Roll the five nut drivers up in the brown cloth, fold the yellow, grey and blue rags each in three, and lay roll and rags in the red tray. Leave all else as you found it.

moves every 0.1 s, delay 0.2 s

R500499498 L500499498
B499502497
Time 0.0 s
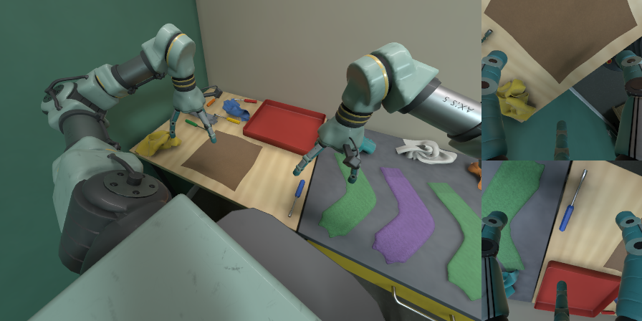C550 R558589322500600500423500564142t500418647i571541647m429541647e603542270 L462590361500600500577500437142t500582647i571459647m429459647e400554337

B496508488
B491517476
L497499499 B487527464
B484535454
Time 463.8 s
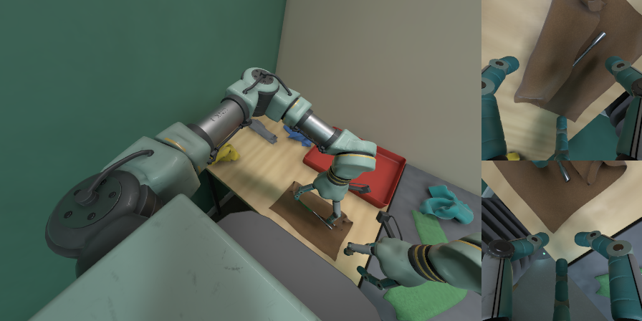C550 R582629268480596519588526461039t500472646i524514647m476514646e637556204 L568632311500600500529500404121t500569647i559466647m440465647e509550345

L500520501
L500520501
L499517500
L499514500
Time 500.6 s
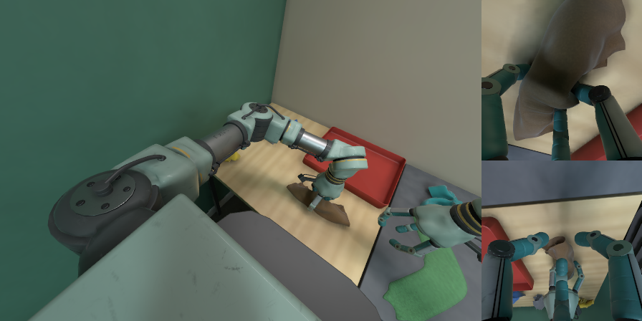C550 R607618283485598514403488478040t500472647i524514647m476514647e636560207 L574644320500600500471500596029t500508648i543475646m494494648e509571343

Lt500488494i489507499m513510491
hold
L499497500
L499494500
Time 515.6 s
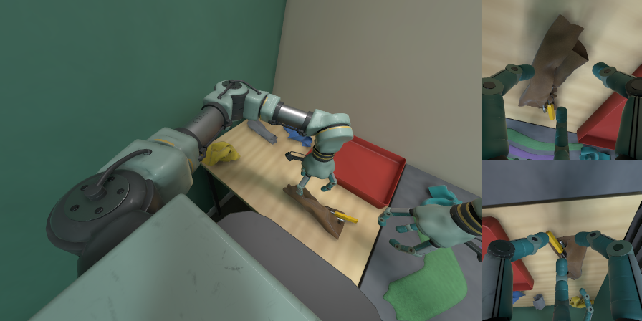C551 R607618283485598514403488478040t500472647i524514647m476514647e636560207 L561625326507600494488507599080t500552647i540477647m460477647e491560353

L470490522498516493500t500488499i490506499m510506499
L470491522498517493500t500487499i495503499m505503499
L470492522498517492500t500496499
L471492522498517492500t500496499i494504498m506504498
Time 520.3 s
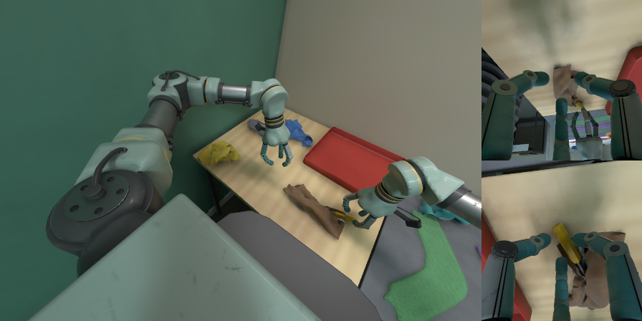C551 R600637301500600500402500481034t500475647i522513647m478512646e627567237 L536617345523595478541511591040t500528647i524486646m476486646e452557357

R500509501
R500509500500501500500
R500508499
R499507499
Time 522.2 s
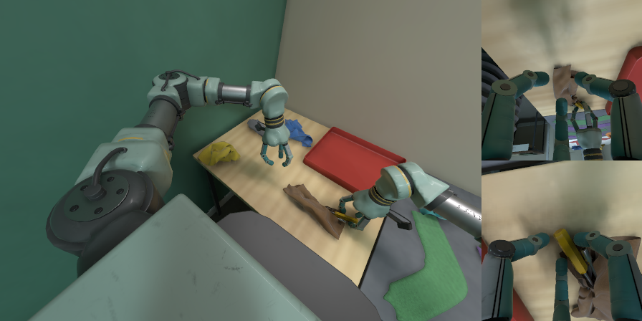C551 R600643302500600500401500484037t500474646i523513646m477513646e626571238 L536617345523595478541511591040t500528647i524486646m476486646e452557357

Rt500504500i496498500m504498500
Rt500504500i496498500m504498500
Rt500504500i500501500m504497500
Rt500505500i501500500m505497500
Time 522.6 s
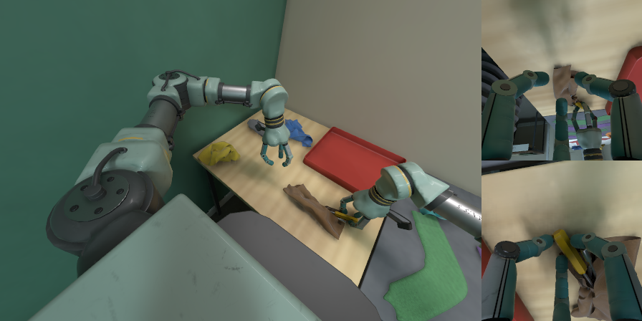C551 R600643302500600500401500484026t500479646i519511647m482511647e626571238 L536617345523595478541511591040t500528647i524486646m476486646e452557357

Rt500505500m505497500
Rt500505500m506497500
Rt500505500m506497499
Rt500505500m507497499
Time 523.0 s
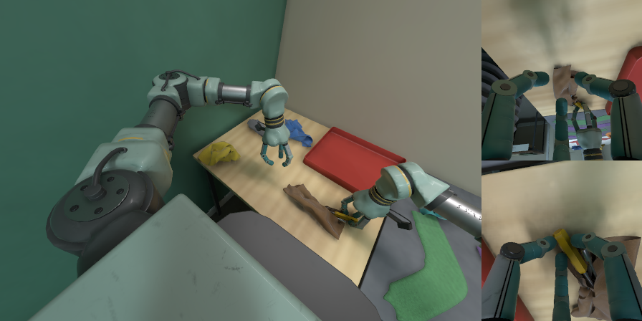C551 R600643302500600500401500484021t500484647i520511647m485508647e626571238 L536617345523595478541511591040t500528647i524486646m476486646e452557357

Rt500506500m507497499
Rt500506499m506497499
Rt500507499i498499499m507497499
Rt500504498i494497498m506498497
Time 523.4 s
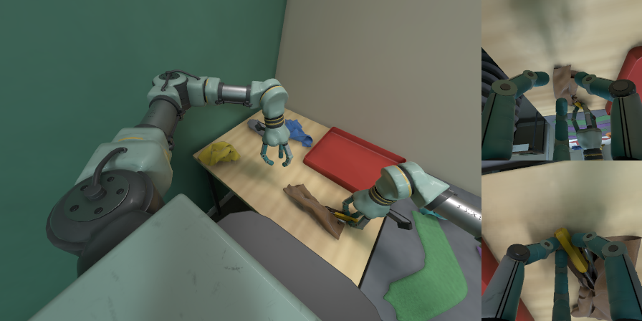C551 R600643302500600500401500484015t500488647i521512647m490505648e626571238 L536617345523595478541511591040t500528647i524486646m476486646e452557357

Rt500506497i490495496m508496495
Rt500507496i488494495m509495494
Ri489494496
Rm508496496
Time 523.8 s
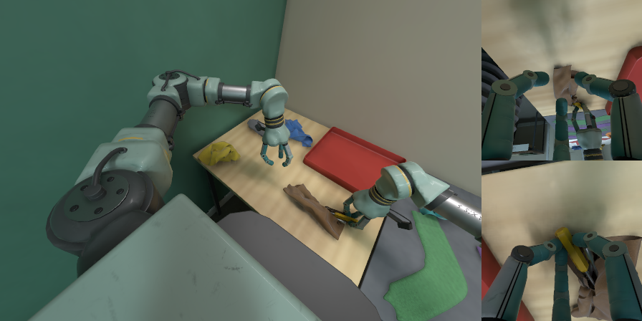C551 R600643302500600500401500484011t500492647i521512647m493503647e626571238 L536617345523595478541511591040t500528647i524486646m476486646e452557357

hold
hold
hold
hold
R503498497
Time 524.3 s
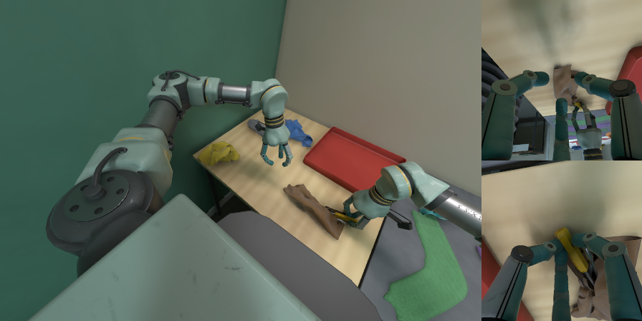C551 R600643302500600500401500484010t500492647i521512647m493503647e626571238 L536617345523595478541511591040t500528647i524486646m476486646e452557357

R507496496
R511495494
R513493494
R514493493
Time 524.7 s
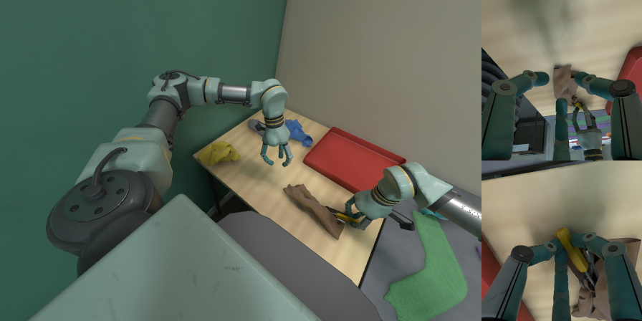C551 R602642302500600500401500484009t500492647i520512647m493503647e626571237 L536617345523595478541511591040t500528647i524486646m476486646e452557357

R514492493
R514493493
R514493493
R515493493
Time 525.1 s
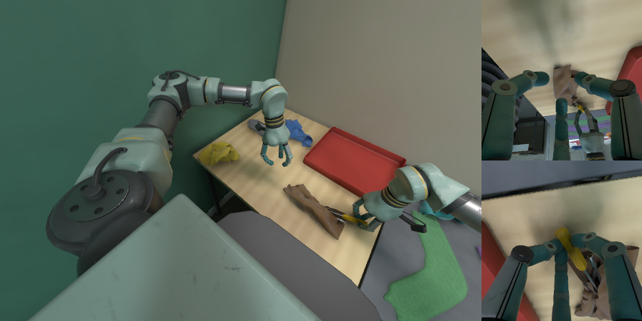C551 R607640300500600500401500484009t500492647i520512647m494503647e628569234 L536617345523595478541511591040t500528647i524486646m476486646e452557357

R515493494
R515493494
R514493493
R512493494
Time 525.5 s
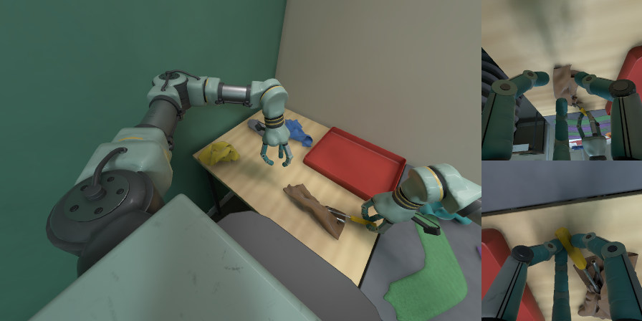C551 R612638298500600500401500484009t500492647i520512647m494503647e630567231 L536617345523595478541511591040t500528647i524486646m476486646e452557357

R510494495
hold
hold
hold
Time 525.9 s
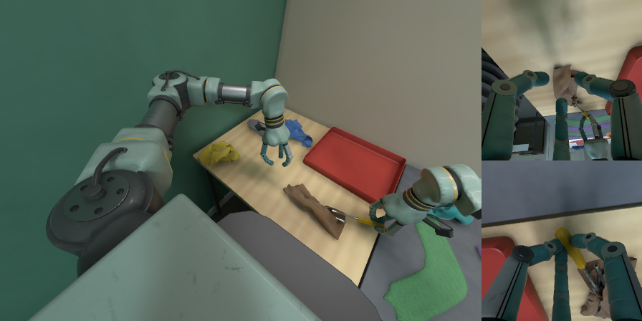C551 R616637296500600500401500484009t500492646i519512647m494503647e631565228 L536617345523595478541511591040t500528647i524486646m476486646e452557357

hold
hold
hold
hold
hold
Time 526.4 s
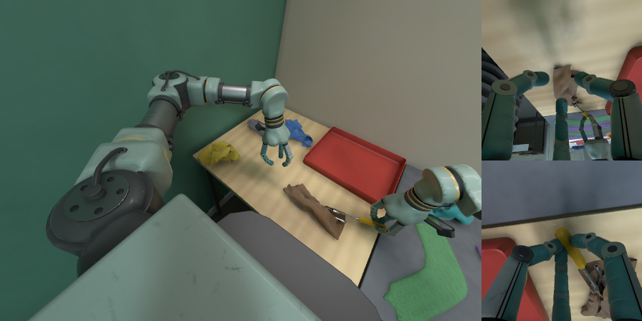C551 R617636296500600500401500484009t500492646i519512647m494503647e631565228 L536617345523595478541511591040t500528647i524486646m476486646e452557357

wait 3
R500499498
hold
R500498498500499500500
R500493499500494500500
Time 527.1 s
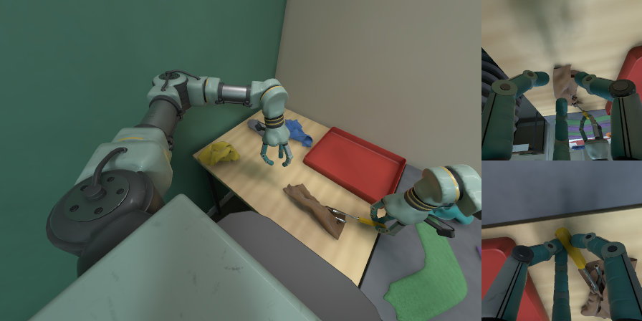C551 R617636296500600500401500484009t500492646i519512647m494503647e631565228 L536617345523595478541511591040t500528647i524486646m476486646e452557357

R500489499500488500500
R500487500500482500500
R499490499500479500500
R498494500500478500500
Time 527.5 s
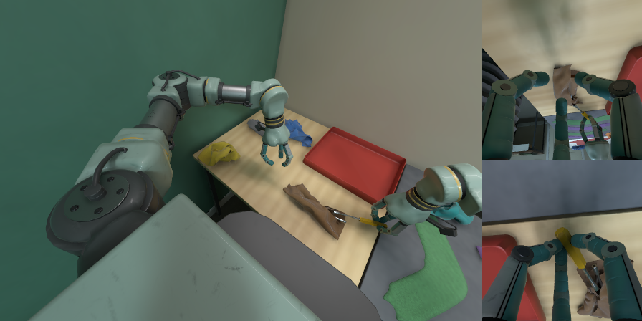C551 R617635296500600500402500478009t500492646i519512647m494503647e631564228 L536617345523595478541511591040t500528647i524486646m476486646e452557357

R498497500500477500500
R497499500500477500500
R498500500500477500500
R497500500500478500500
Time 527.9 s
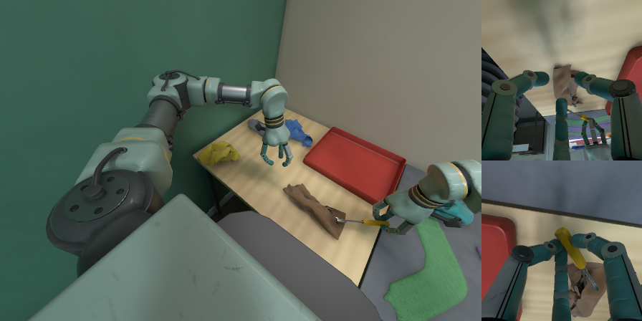C551 R617633296500600500412500453009t500492646i519512647m494503647e632561228 L536617345523595478541511591040t500528647i524486646m476486646e452557357

R497501500500478500500
R497503499500478500500
R498505499500478500500
R498507499500478500500
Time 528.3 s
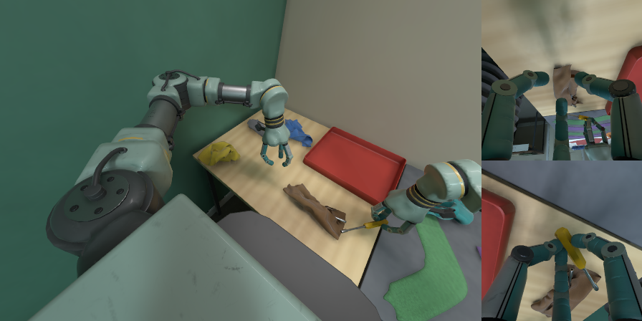C551 R616633297500600500428500430009t500492646i519512647m494503647e631559229 L536617345523595478541511591040t500528647i524486646m476486646e452557357

R498507499500478500500
R498508500501477500500
R498509500500478500500
R498511499500481500500
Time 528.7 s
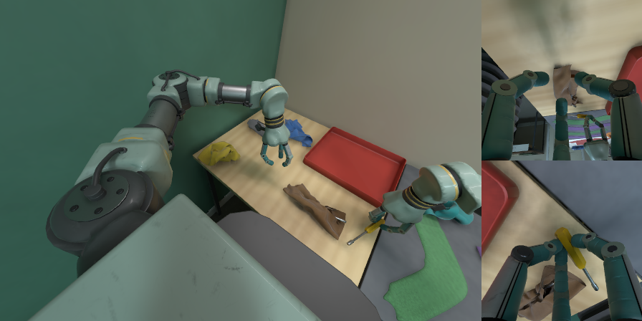C551 R615636297500600500451500413009t500492646i519512647m494503647e631560230 L536617345523595478541511591040t500528647i524486646m476486646e452557357

R498512499500486500500
R499513499500492500500
R499512499
hold
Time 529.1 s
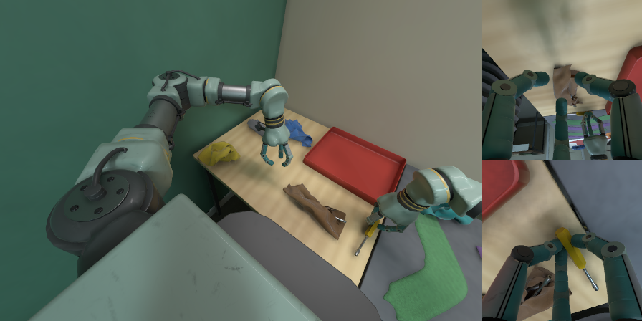C551 R615640297500600500473500404009t500492646i519512647m494503647e631561231 L536617345523595478541511591040t500528647i524486646m476486646e452557357

hold
hold
Rt500503498i492495497m505498497
Rt500495500i496497498m497503499
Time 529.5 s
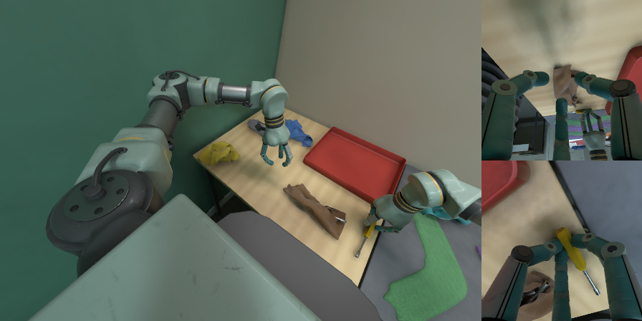C551 R615643297500600500476500403008t500493646i519512647m494503647e630562232 L536617345523595478541511591040t500528647i524486646m476486646e452557357

Rt500487500i499499499m489507500
Rt500485500i500500499m487509500
Rt500486501i501500500m487509501
Rt500493500
Rt500499500m497502500
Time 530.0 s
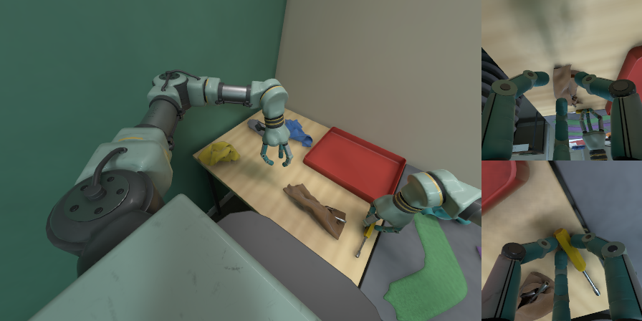C551 R615643297500600500476500403021t500482646i519511646m486507646e630563232 L536617346523595478541511591040t500528647i524486646m476486646e452557357

R500499499
Rm501499500
hold
hold
hold
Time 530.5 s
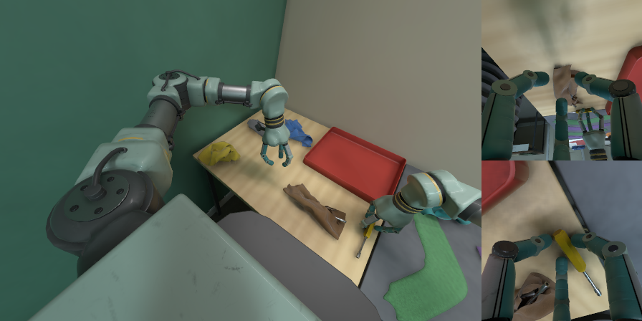C551 R615643297500600500476500403030t500477646i520511647m479512646e630563232 L536617345523595478541511591040t500528647i524486646m476486646e452557357

hold
R499494499t500498500i502501500m499501500 L501499498501500501500t500499500
R499488499 L502501497501499502500t500496499i495503499m505503499
R498479498501502500500 L505503494502497503500t500498500i499501500m501501500
R496474498500505500500 L507505492502495504500t500496499i495503499m505503499
R490475497500510500500 L510507490503494505500t500501501i501499501m499500501
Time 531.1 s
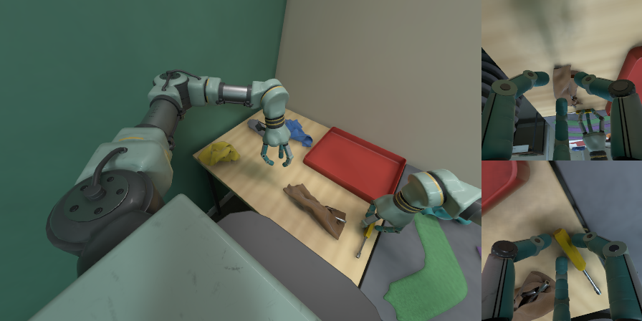C551 R615642297500600500476500403032t500475646i521512647m479512646e630562231 L537617345522595479540511591038t500527646i523487646m477486646e453557357

R485481497500515500500 L512508490503493505500
R482487497500519500500 L513509491504492506500
R481489497500521500500 L512509491504492506500m499499500
R480490498500521500500 L512508490504492506500
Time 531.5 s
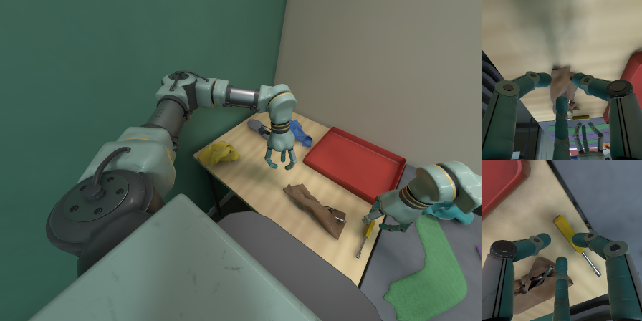C551 R612634296500600500466500406034t500475646i522512647m479512646e631558231 L540620343518597483533510594034t500525647i522488647m478488647e459558358

R480490497500521500500 L512508490503492506500
R480490497500521500500 L512508490503492505500
R481491497500521500500 L512509491504493505500
R481494497500520500500 L510509492504494505500
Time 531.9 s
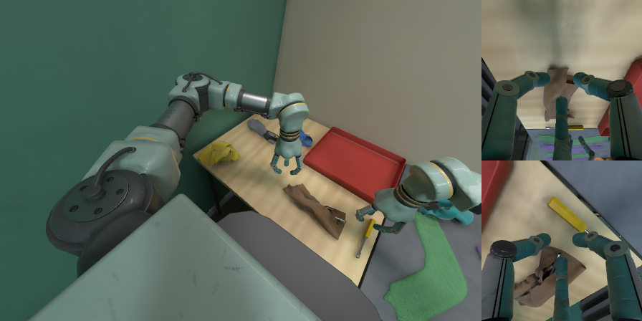C551 R605631296501600500442500418034t500475646i522512647m479512646e631558232 L544623340512599489523508597036t500526647i522487647m478487647e468558358

R482497497500520501500 L509509492503494504500
R482501496500520501500 L507508494502495503500
R483503496500521500500 L506508494502496503500
R482505496500521500500 L505507495503497503500
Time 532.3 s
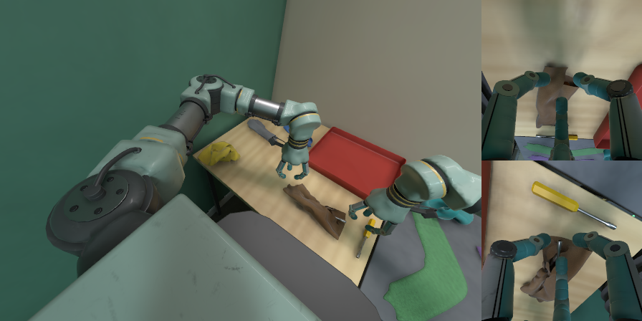C551 R598629295500600500424500436034t500475646i522512647m479512646e630559233 L548627337506600494514505599036t500526647i522487647m478487647e476559357

R483505496500521500500 L504507495503497503500
R484505496500520500500 L505507495503497502500
R485505496500519500500 L505507496502497502500
R488503497500515500500 L504506496502497502500
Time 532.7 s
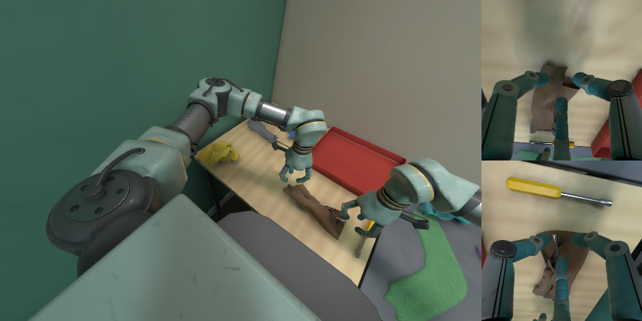C551 R592630294500600500409500458034t500475646i522512647m479512646e629563234 L550630336503600497510502600036t500526647i522487647m478487647e481560356

R490502498500511500500 L502504497
hold
hold
hold
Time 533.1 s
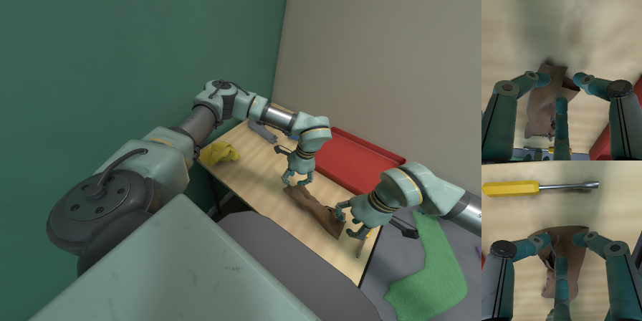C551 R588632293500600500403500477034t500475646i522512647m479512646e628566236 L552633335500600500506500600036t500526647i522487647m478487647e485561355

R499503500t500504500i496498500m503498500 L499503499500498500500t500496500i497502500m503502500
R499507500i495498500m504498500 L499507499500496500500t500496498i495503498m504502498
R498511501t500505500m504498500 L498511499500495500500t500497500i497502500m503502500
R498512502t500502499i496498498m503498499 L498512499500494500500t500496499i496502499m504502499
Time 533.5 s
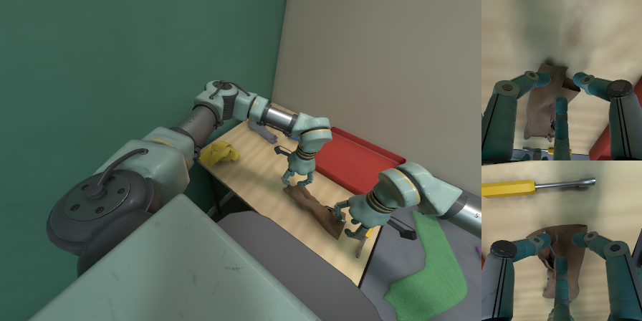C551 R587632293500600500402500479033t500475646i521512647m479512646e628567236 L552633335500600500505500600035t500525647i522487647m478487647e485562354

R497513503t500507497i491494495m509495496 L497513499500494500500t500493498i492504497m507504497
R497513502t500502500i497498499m502499499 L498513498500494500500t500500501i501500500m500500501
R498513502t500505499i494496498m506496498 L498513498500496500500t500502501
R499512501t500507497i491495496m509495495 L499512498500497500500
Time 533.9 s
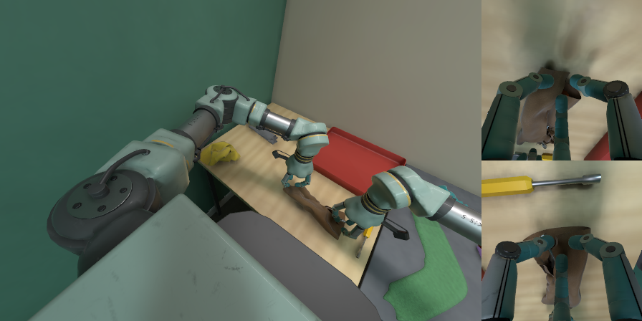C551 R587637294500600499402500479020t500481645i515509645m484509645e627570237 L551638335500600500498500600023t500520646i517490646m483490645e485565354

R499512500t500497501i504503502m496502502 L499511499i502499501
R499510499 L499509499t500501500
R499506499i509505504 L499505500
Rt500498501
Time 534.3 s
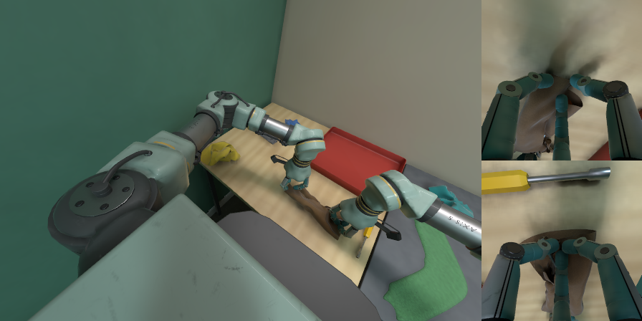C551 R586642295500600500402500479005t500487643i508505642m491505642e626573237 L551643334500600499494501600027t500521647i519489646m482489647e485569353

hold
Lm498499500
Rm499501501
Li500499501
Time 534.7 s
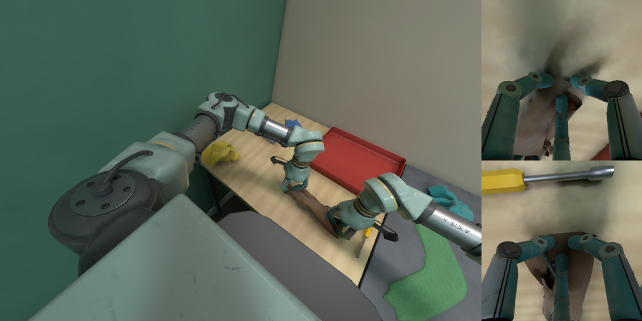C551 R586644295500600500402500479022t500481646i516509646m484509646e625574237 L551644334500600500494501600027t500522647i519489646m482489646e485570353

hold
Rm498501501 Li501499501m498500501
hold
hold
hold
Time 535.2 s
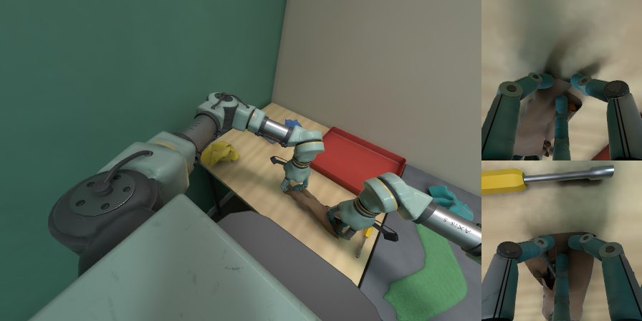C551 R586644295500600500402500479022t500481646i516509646m484510647e625574237 L551644335500600499494501600028t500522647i518489646m481489646e485570353

Li502499501
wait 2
Rt500504500i496498500m504497500 Lt500495500i496502500m503502501
Li496503500
Rt500504500m505497500 Lt500495500m504502500
Rt500504500i496498500m505497500 Lt500495500i496503500m504503500
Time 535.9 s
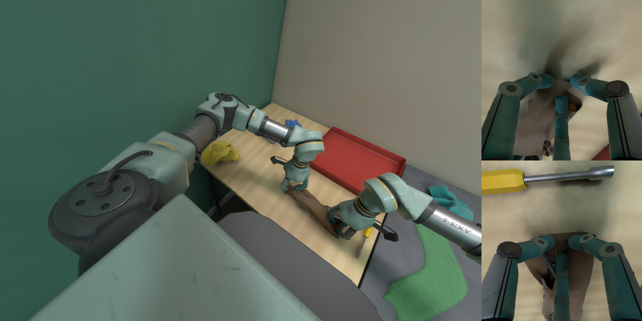C551 R586644295500600500402500479021t500481646i516509646m484509647e625574237 L551644335500600499494501600027t500521647i518489647m481489646e485570353

Rt500504500i496498500m505497500 Lt500495500i496502500m504503500
Rt500504500i496498500m505497500 Lt500495500i496502500m504502500
R500500499t500505500i496497500m505497499 Lt500495500i496502500m504502500
Rt500505500i496497500m506497499 Lt500495500i496502500m504502500
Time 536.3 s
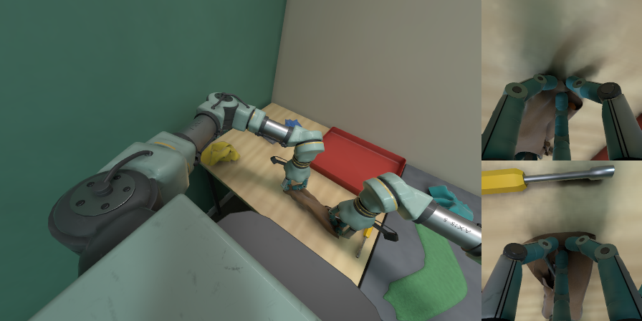C551 R586644295500600500402500479010t500487647i512507647m489506647e625574237 L551644335500600499494501600014t500514647i513493646m486492646e485570353

Rt500505500i496497500 Lt500495500i496502500m504502500
Rt500505500i496497500m501499499 Lt500494499i496502500m504502500
Rt500506500i495497500 Lt500494499i496503500m504502500
Rt500502499i494496499 Lt500493499i495503500m500501500
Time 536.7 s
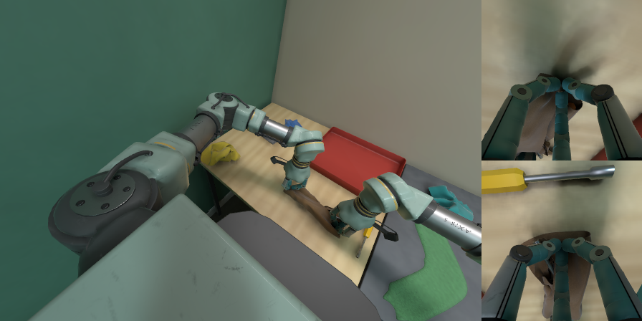C551 R586644295500600500402500479001t500491647i507504647m492505648e625574237 L551644335500600499494501600005t500509647i509495647m489494646e485570353

Rt500504498i497498498m502498499 Lt500495498i496503498m504502498
Rt500508496i493495495m508495496 Lt500490495i490506494m510506495
Rt500513494i489492492m512492493 Lt500486493i485509491m515509492
Rt500514493i486490490m515491491 Lt500486492i484510490m515509491
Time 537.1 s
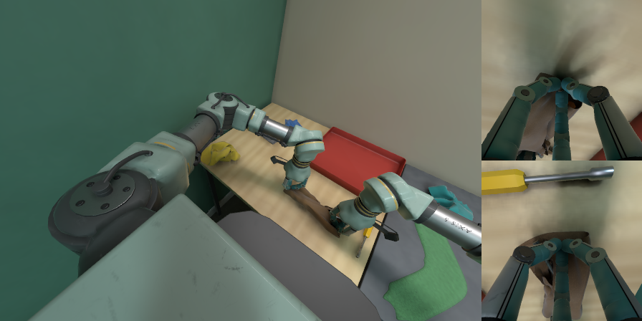C550 R584640296500600500402500480001t500491648i505504648m492505647e622571239 L549640337500600500495500600004t500508649i508495648m489494647e483566356

hold
hold
hold
hold
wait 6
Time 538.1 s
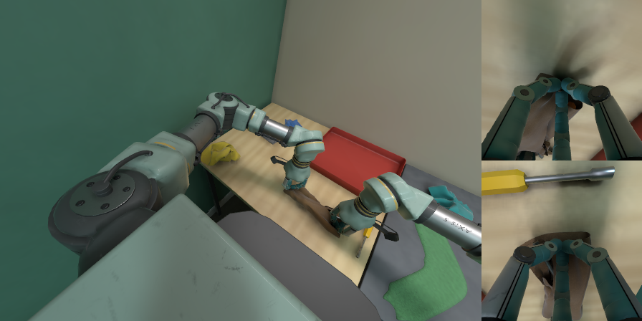C550 R587644295500600500402500479000t500493648i505505647m494505647e625574237 L551644335500600500494500600003t500508648i508495647m490495647e485569354

hold
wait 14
R498497499 L499498498
R498494499 L499495498
R498490499 L499491498
